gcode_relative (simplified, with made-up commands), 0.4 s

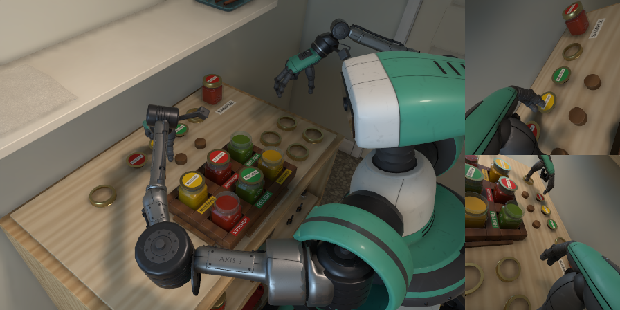R 464 -333 187, 0 0 -100, 70 71 0, 89, tips 15 -6 125, 24 99 126, 6 99 126, -10 40 66, -22 39 59. L 656 56 118, 3 -3 -100, -82 57 -4, 81, tips 15 1 124, 24 -95 126, 6 -95 126, -10 -41 66, -21 -39 59. Base. Camera 76 574 812, 41 -60 -69, -81 -59 4

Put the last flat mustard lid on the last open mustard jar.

T2 G91 G1 X67.6 Y-36.8 Z-41.2 A0.0 B-0.2 C13.6 S81.4
